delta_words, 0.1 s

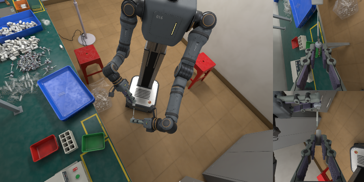R 40 730 305, 59 65 -48, -59 75 30, 13. L 56 771 187, -72 65 25, 69 69 20, 14. Camera 1038, 8 89 45, 100 -9 0

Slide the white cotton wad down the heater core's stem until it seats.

R right 3 down 1 near 7 tipnear 1 ccw 1 close 2 L right 0 tipaway 0 close 5
